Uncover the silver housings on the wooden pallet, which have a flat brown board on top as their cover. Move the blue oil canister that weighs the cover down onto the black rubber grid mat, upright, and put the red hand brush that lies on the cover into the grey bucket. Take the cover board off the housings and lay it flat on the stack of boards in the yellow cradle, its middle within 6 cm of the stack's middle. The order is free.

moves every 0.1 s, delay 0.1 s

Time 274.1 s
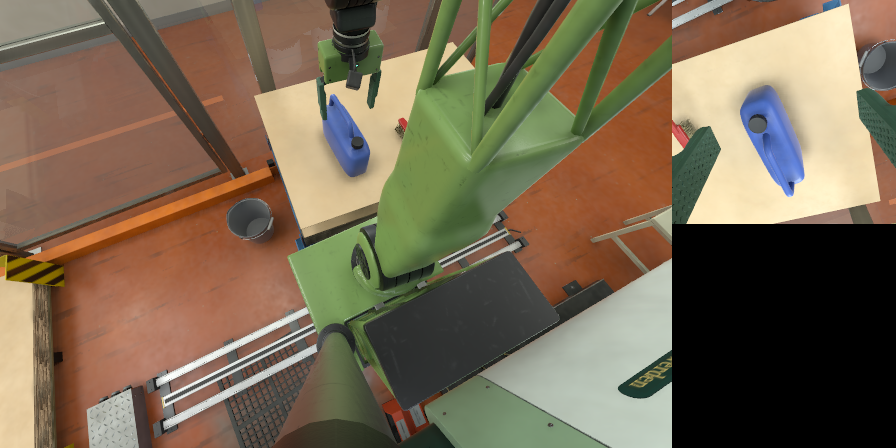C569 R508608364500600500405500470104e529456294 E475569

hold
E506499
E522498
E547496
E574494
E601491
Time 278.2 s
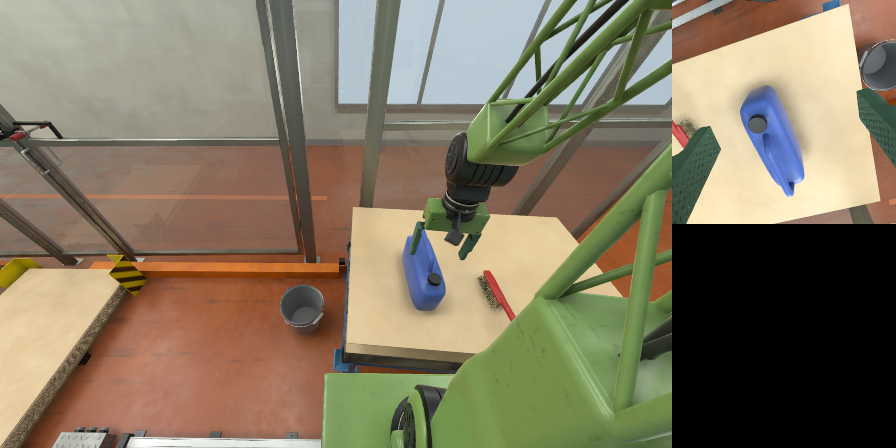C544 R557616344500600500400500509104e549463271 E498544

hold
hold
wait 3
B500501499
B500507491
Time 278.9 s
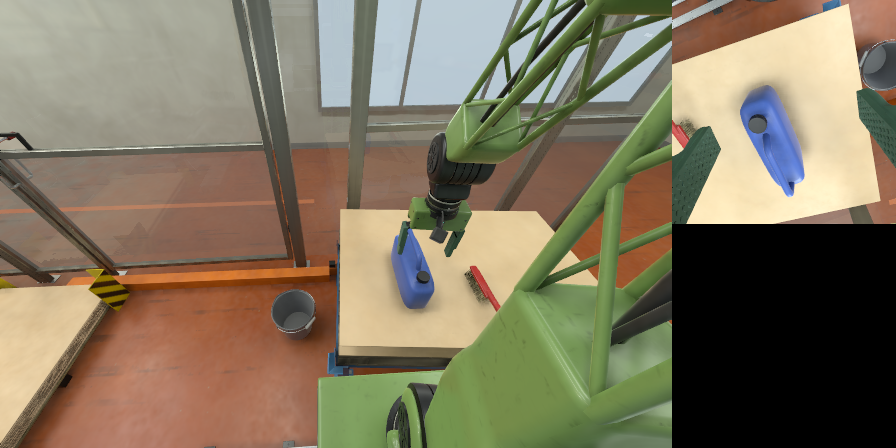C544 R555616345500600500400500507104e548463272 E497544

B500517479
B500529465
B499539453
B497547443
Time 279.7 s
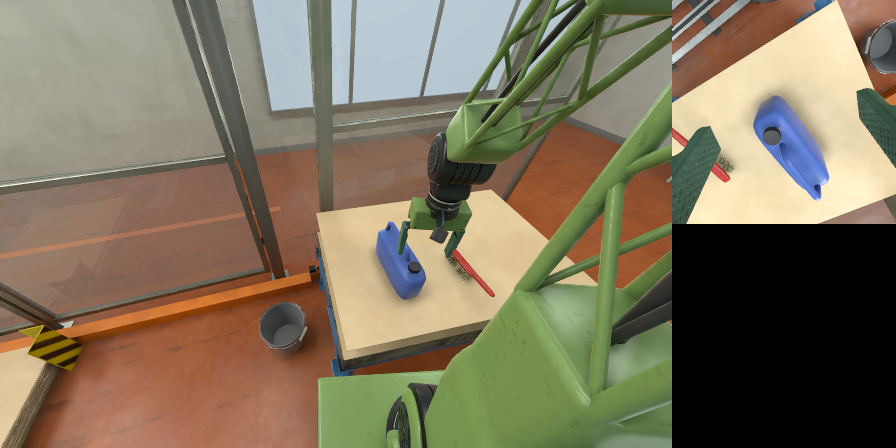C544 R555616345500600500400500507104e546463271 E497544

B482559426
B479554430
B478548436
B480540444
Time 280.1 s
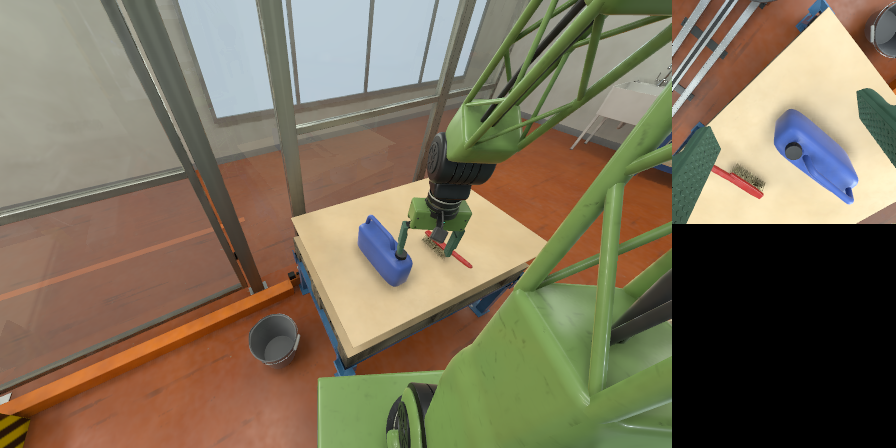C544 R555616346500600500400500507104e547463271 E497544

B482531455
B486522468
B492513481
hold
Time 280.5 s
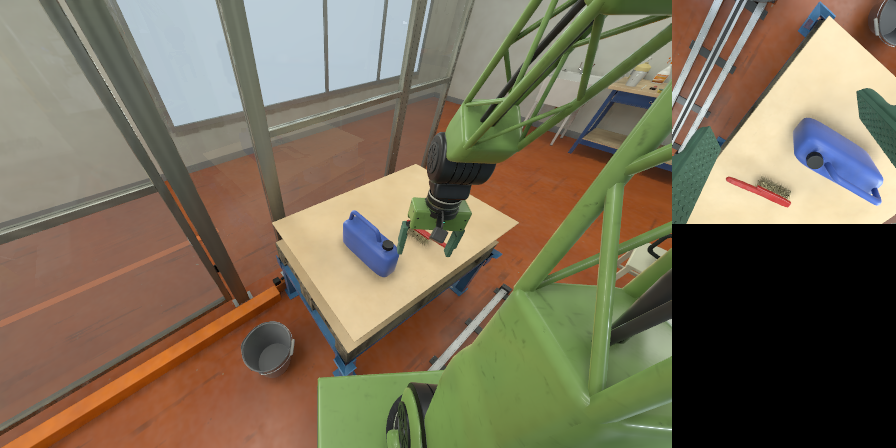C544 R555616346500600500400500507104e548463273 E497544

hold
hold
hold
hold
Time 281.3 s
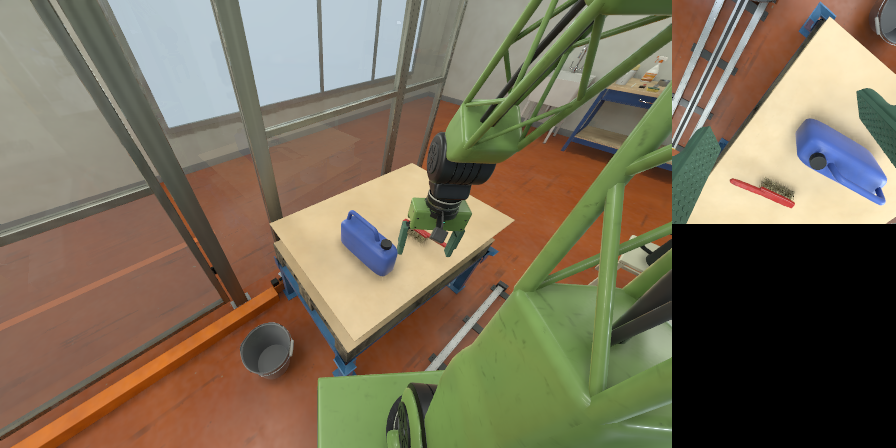C544 R555616345500600500400500507104e548463272 E497544

B500500474
B500500458
B500500445
B500500436
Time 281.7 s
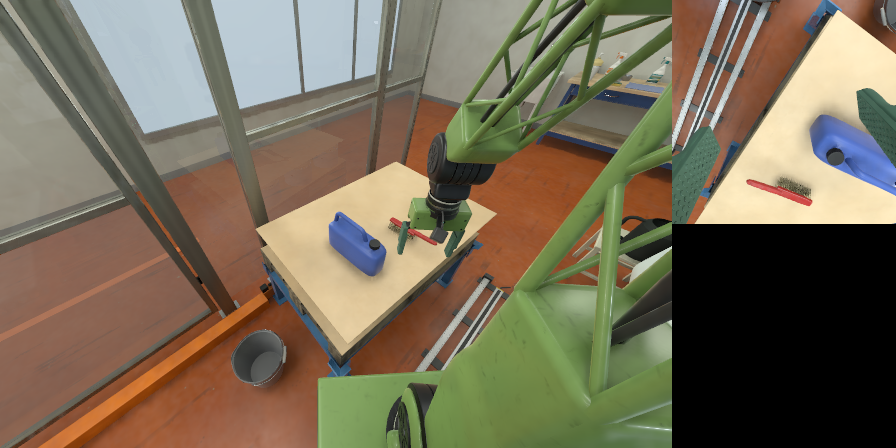C544 R555616345500600500400500507104e548463272 E497544

B500500431
B500500430
B500500434
B500500442
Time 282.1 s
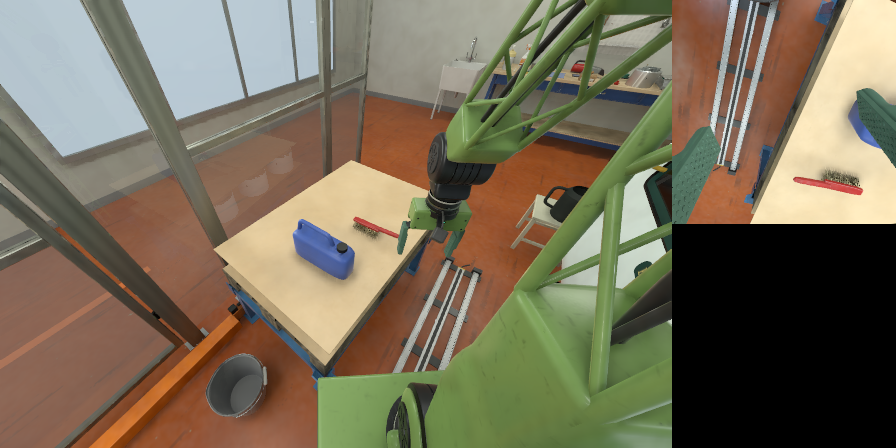C544 R555616345500600500400500507104e548463272 E497544

B500500454
B500500468
B500500484
hold
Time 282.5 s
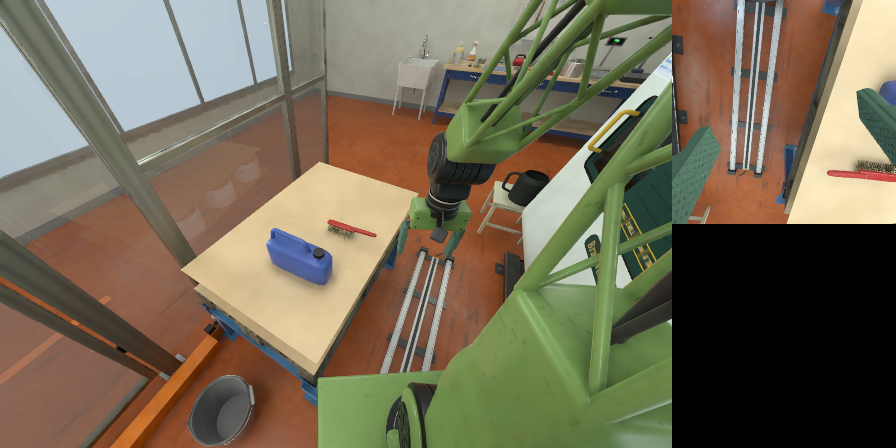C544 R555616345500600500400500507104e548463272 E497544

hold
hold
hold
R497504509500497502486
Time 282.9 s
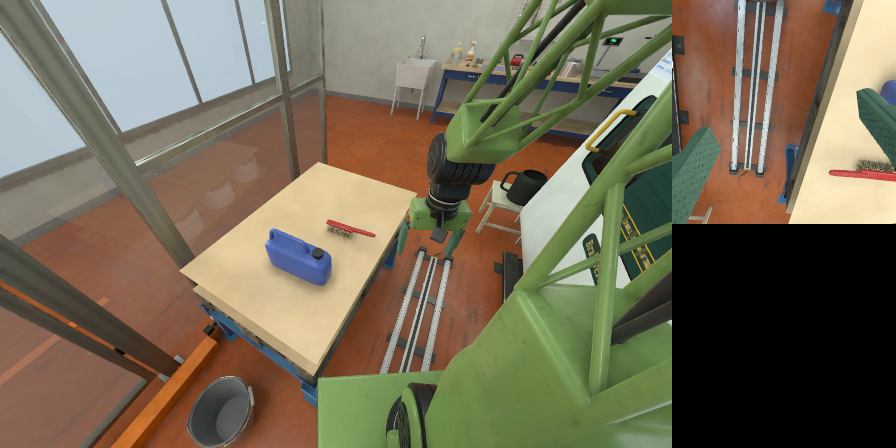C544 R555616345500600500400500507104e548463272 E497544

R495508520499493505465
R493512533498489508500
R491515539498487509470
R490518544500486510500
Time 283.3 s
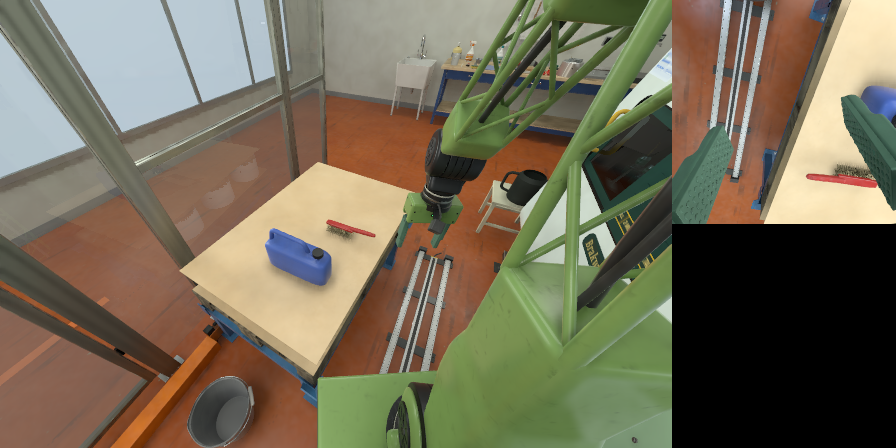C544 R552620356492600497400492495074e550464284 E497544

R489520547501485511500
R491522548502486511500
R492524548504486511500
R493525547505487511500
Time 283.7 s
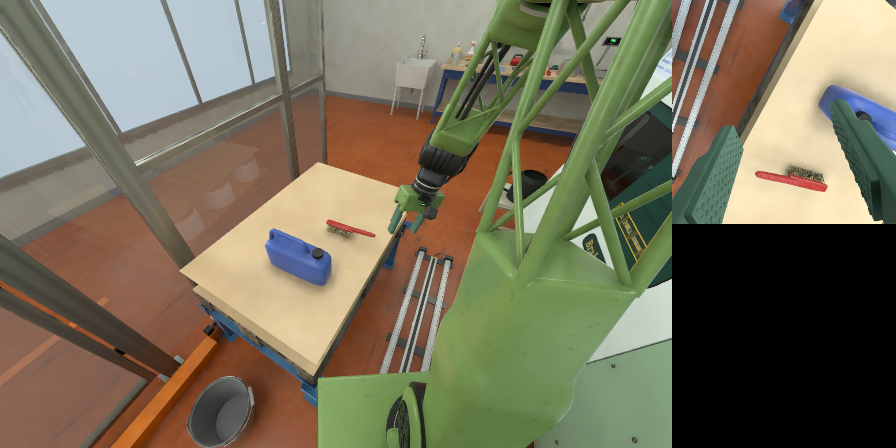C544 R548629376477597495406477474064e554470311 E497544

R495525547506487510500
R496527547507488510500
R497528546508489509500
R499530546509489508500
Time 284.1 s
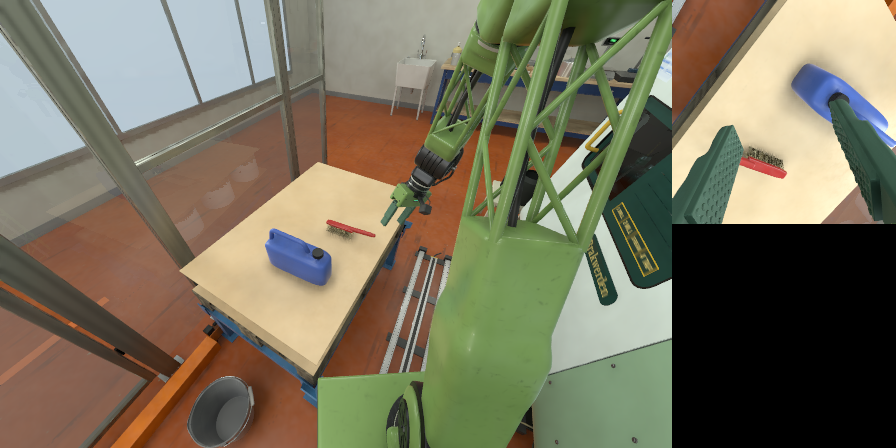C544 R546640396464593497417466455064e559480336 E497544

R500530545510490508500
R501532544510491508500
R503532543511491507500
R504534543511491505500
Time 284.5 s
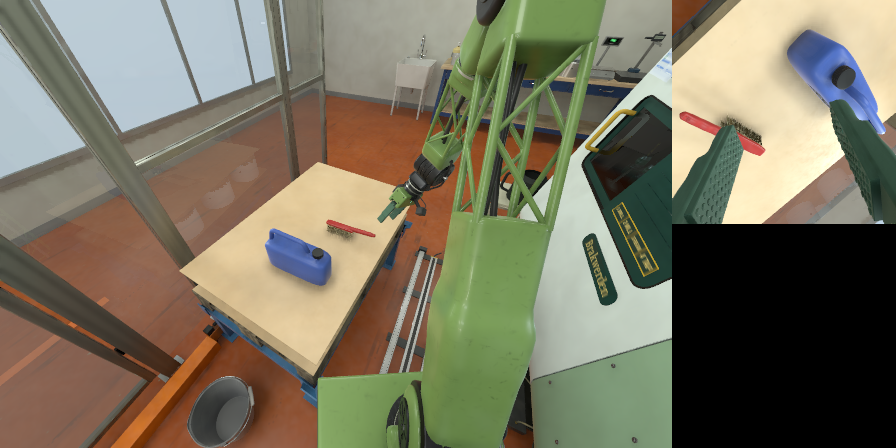C544 R546654415453588503430465438064e565493358 E497544

R505535541512492504500
R506536540512493504500
R508536539513493504500
R509538538513494503500
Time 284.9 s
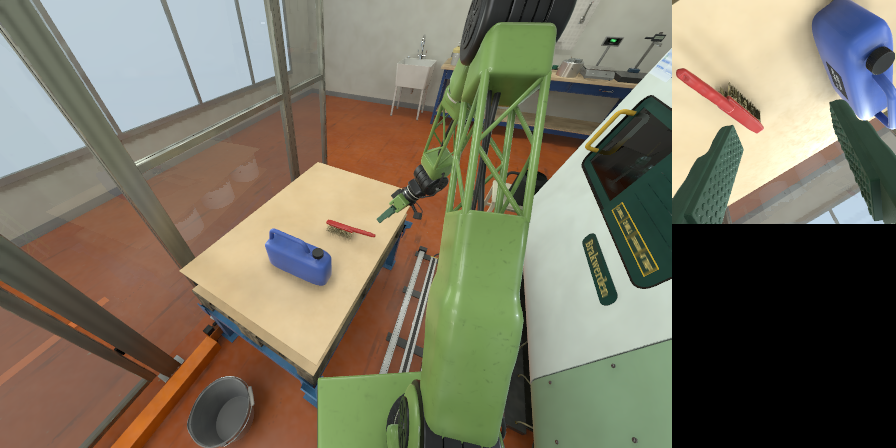C544 R548669433447584511441472425064e571508377 E497544

R510539537513494501500
R511540535513494500500
R512541533513495500500
R510542532512496500500
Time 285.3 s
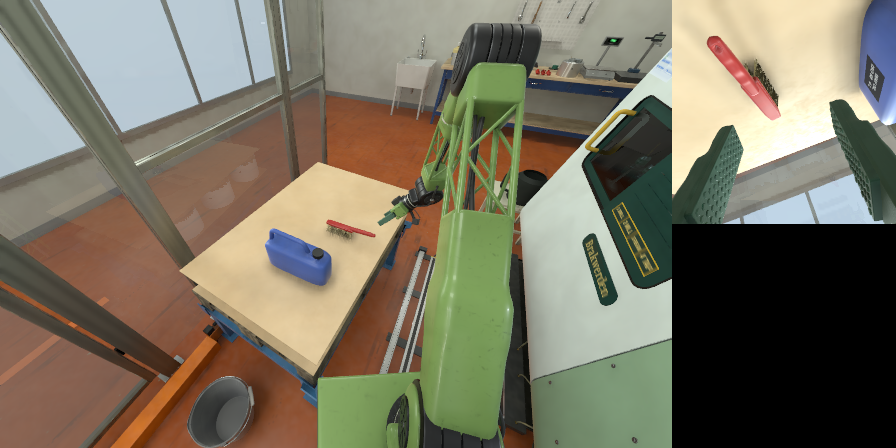C544 R553688450443579522450488414064e580530395 E497544

R506544530511496499500
R497545525508497499500
R489545519505499499500
R484540514503500499500
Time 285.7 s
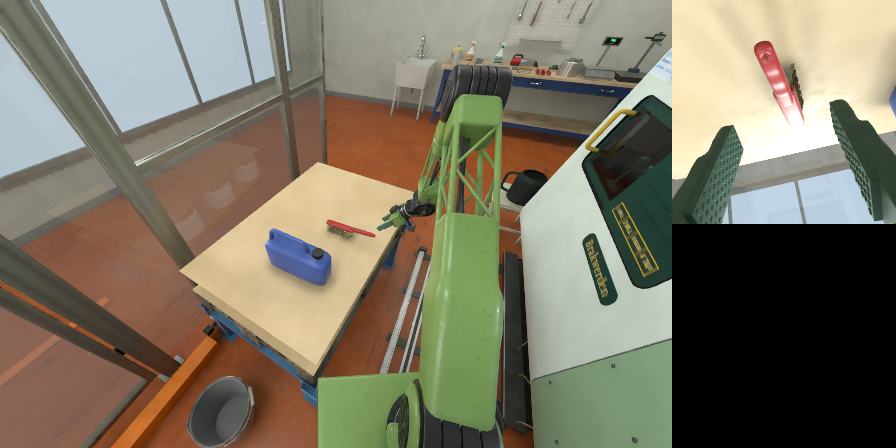C544 R553705460443577528454498411064e582545405 E497544

R483533510
R487523507
R491516504
R496508502
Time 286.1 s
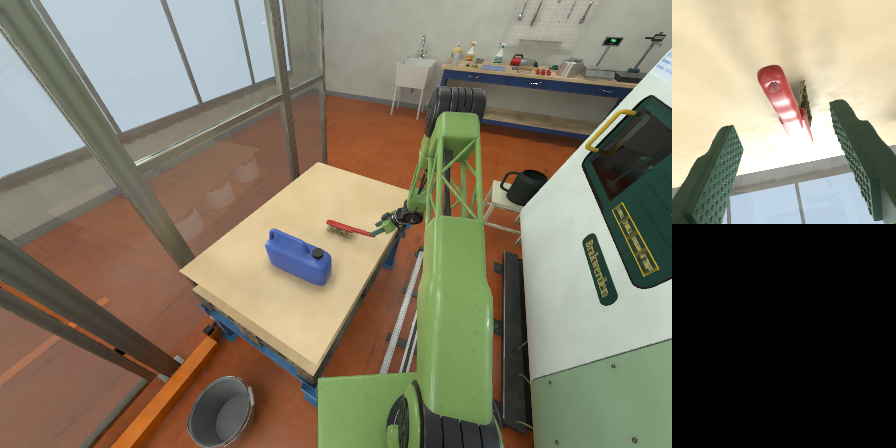C544 R547719464443577529454500411064e577559414 E497544

hold
hold
hold
R495506503500500500496
R490513506500500500489
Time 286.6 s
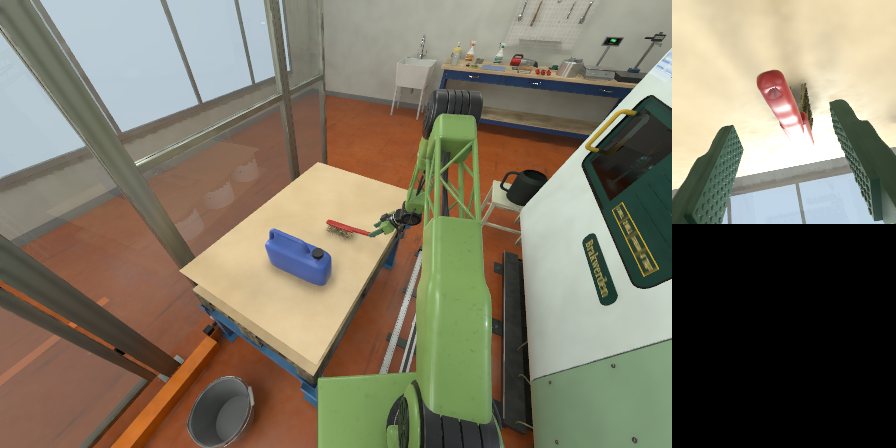C544 R546720465443577530454500411062e576560415 E497544

R486520508
R485521509500500500495
R485521509
R487519509
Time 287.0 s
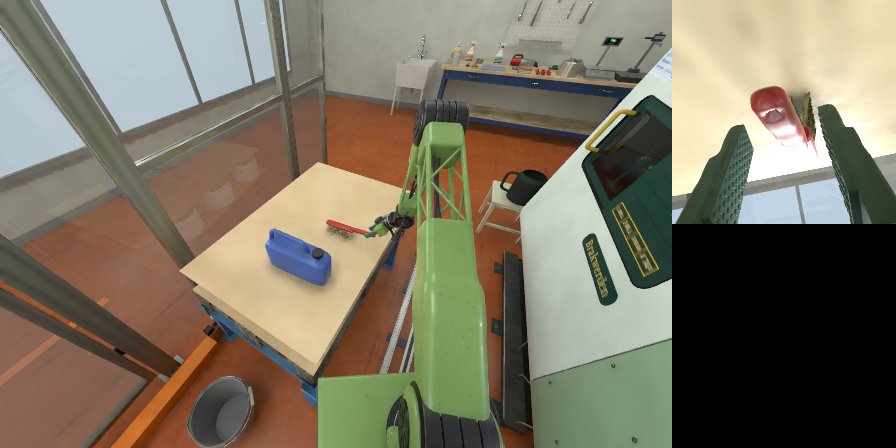C544 R540728468443577529454500411048e573567418 E497544

R490514507
R492510504
R496505503
R499501501500500500497
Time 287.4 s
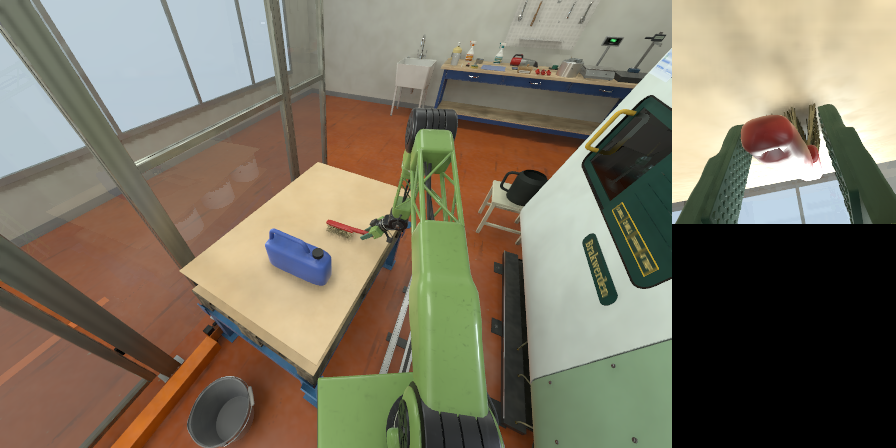C544 R536734471443577529454500411048e569574422 E497544

hold
R501500500500500500460
R500500500500500500460
R500500500500500500462
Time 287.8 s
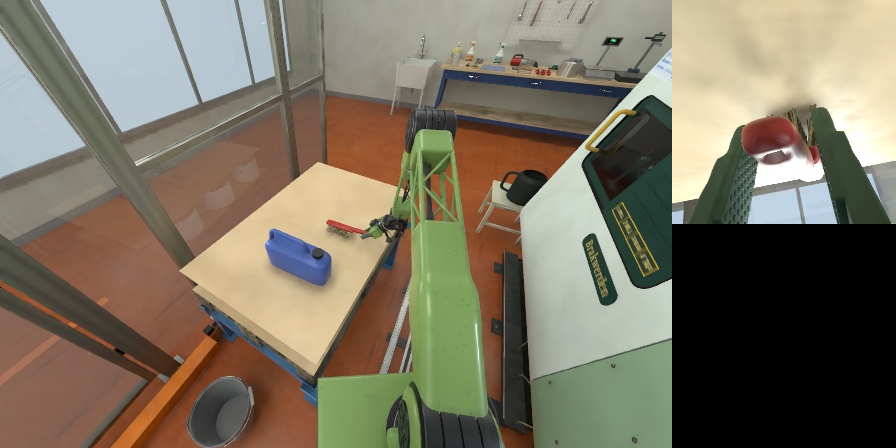C544 R536734471443577529454500411025e569574422 E497544

hold
hold
hold
hold
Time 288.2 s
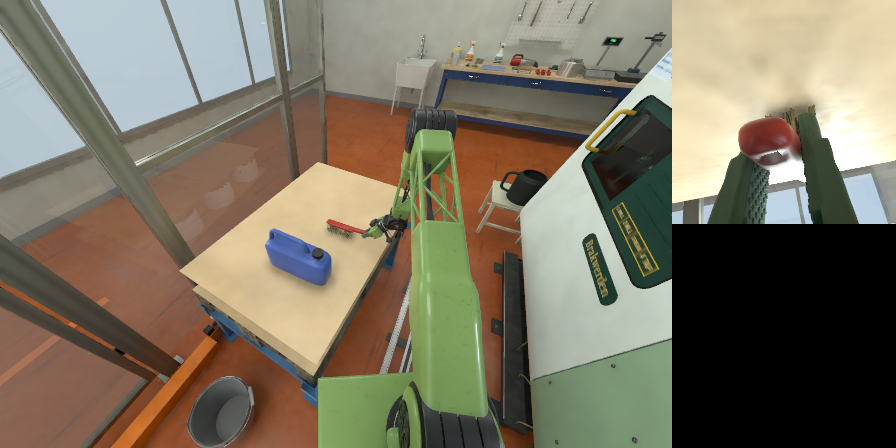C544 R536734471443577529454500411021e569574422 E497544

hold
R500487500
R500473500
R500457500501500501500
R500449500
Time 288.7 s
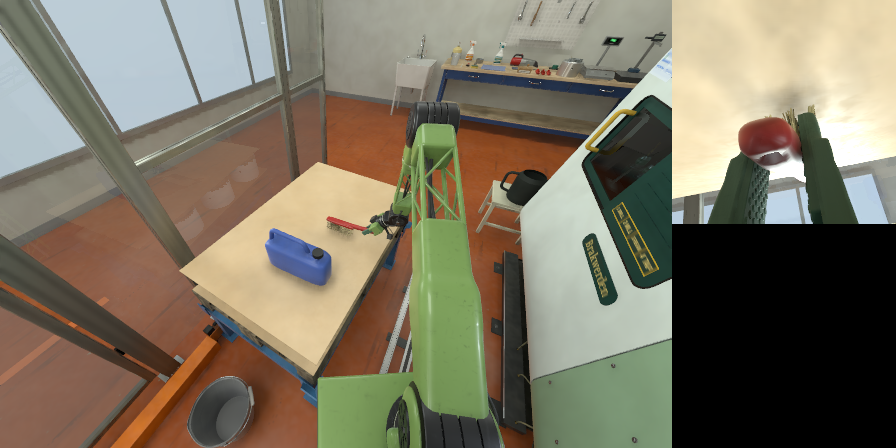C544 R536726471444577529454500411021e568568420 E497544

R500444500
R500443500
R500444500
R500443500
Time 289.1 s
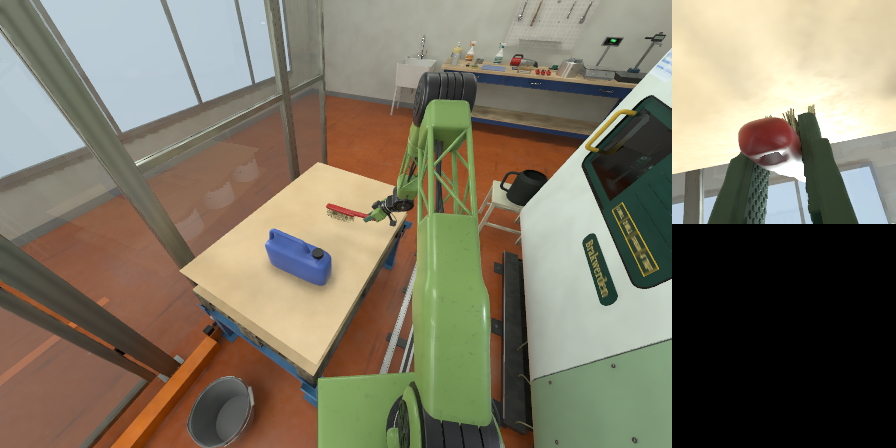C544 R536700471444577530454500411021e567544407 E497544

R500442500
R500444500
R500450500
R500458501
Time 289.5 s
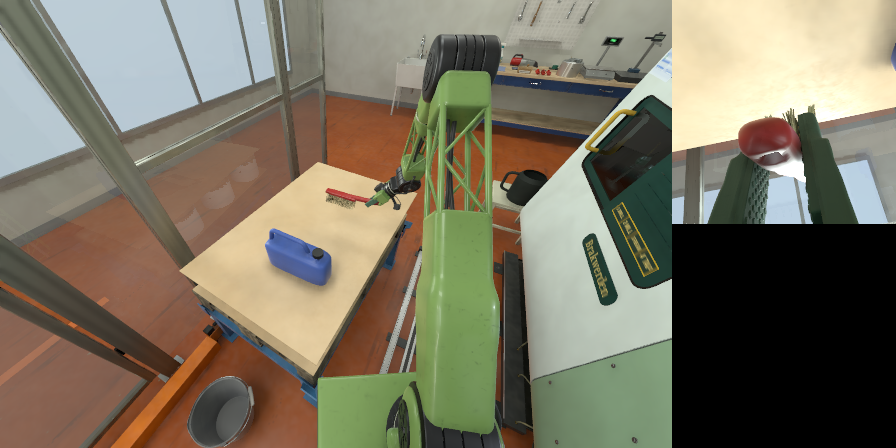C544 R536679471444577529454500411021e565530398 E497544

R500469501
R499479500
R499489500
hold
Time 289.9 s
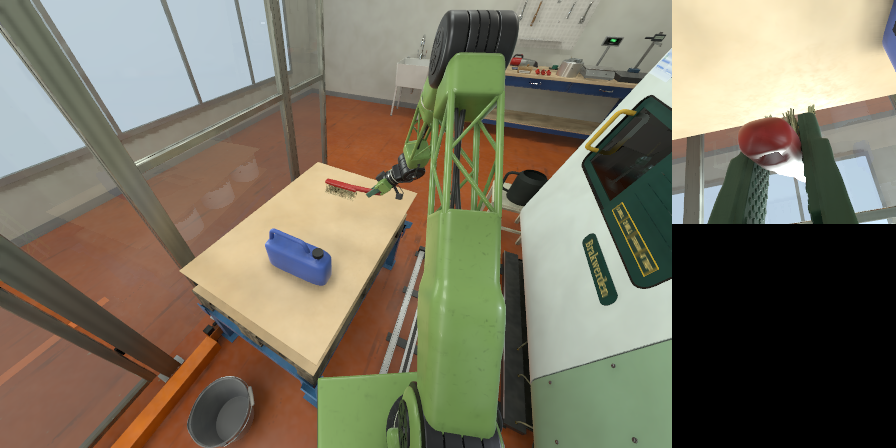C544 R536666471444577529454500411021e564520390 E497544

hold
hold
B499500501
B496502506
B490506515
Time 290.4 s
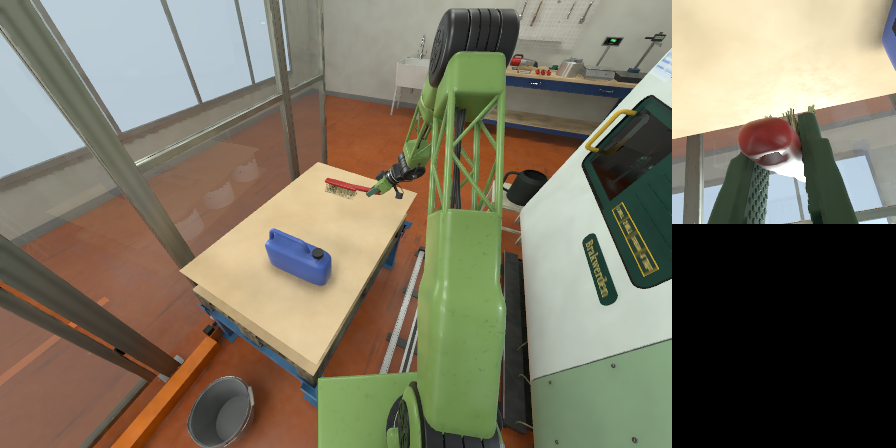C544 R536667471443577529454500411021e563521389 E497544

R499499500501500501500 B482510526
B475515537
B469520546
B463525555
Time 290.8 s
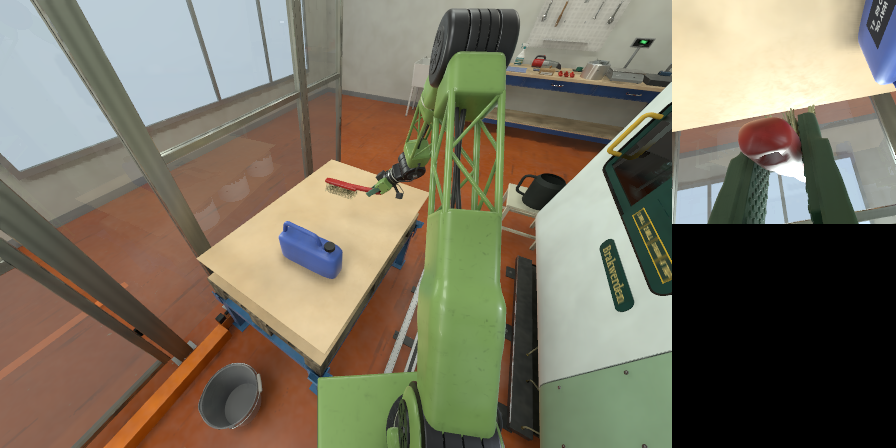C544 R536667471443577530454500411021e564521390 E497544

B458530563
B455536569
B454541574
B453546577
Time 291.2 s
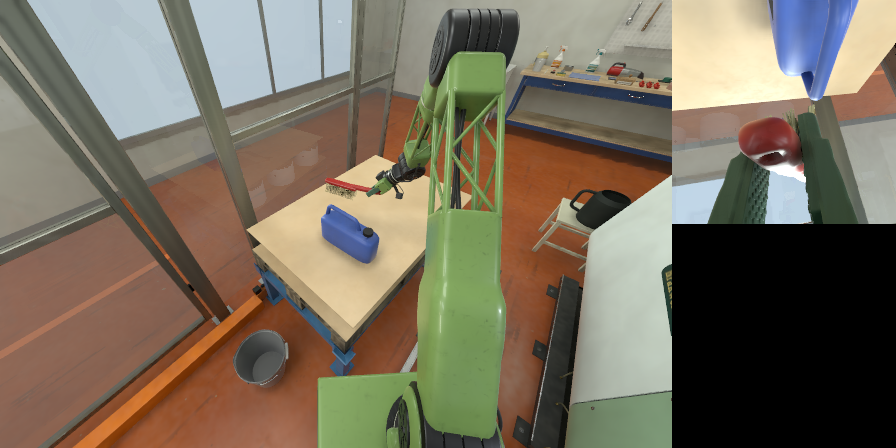C544 R536667471443577530454500411021e564521390 E497544

B455550579
B458553579
R500499500 B462554578
B466554576
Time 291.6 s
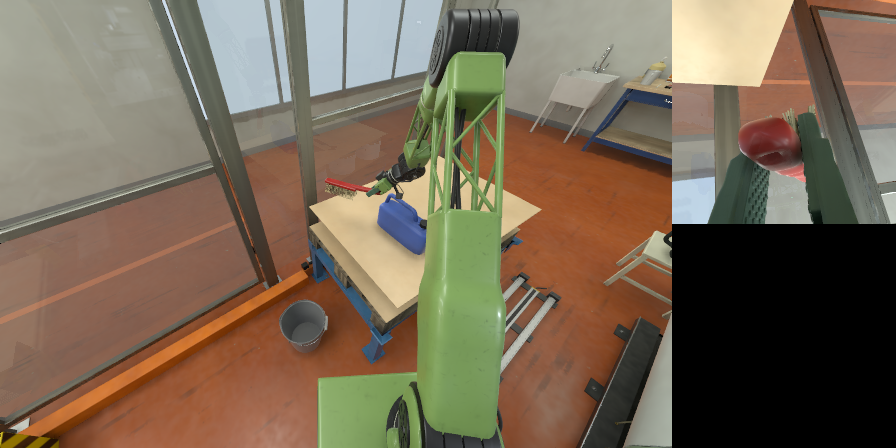C544 R536667471443577530454500411021e557521388 E497544

B471553572
B477550566
B482544559
B486538551
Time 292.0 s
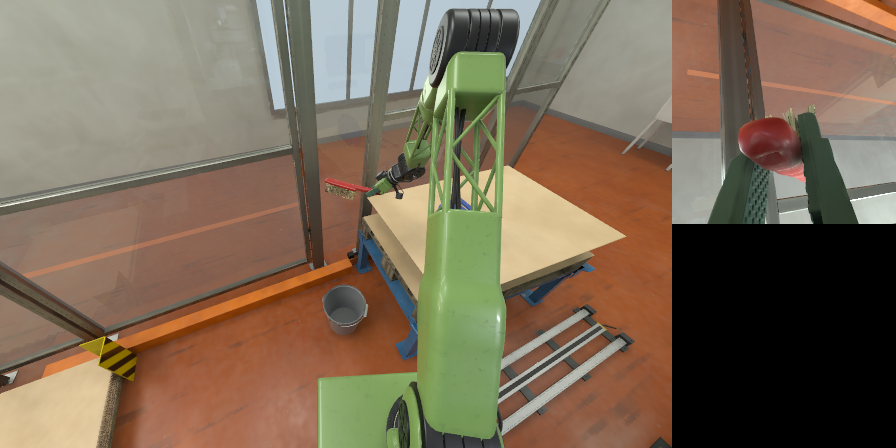C544 R536666471444577530454500411021e565520390 E497544

B491532541
B494524531
B496516521
B498508510
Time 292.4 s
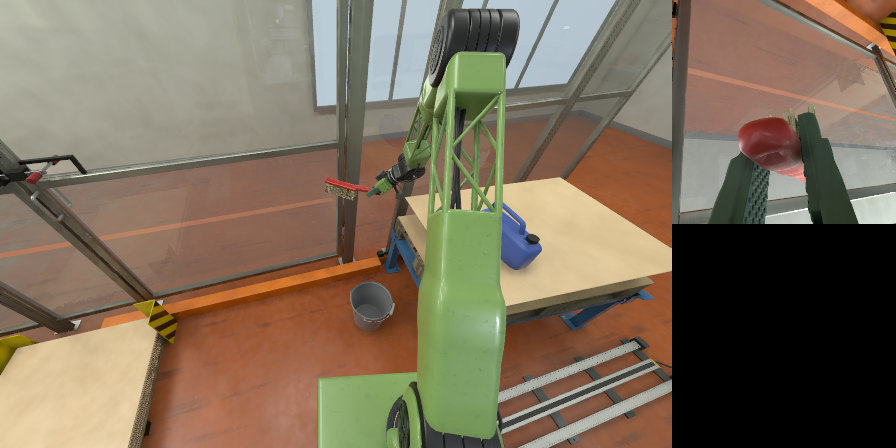C544 R536667471444577530454500411021e565520389 E497544

hold
hold
hold
hold
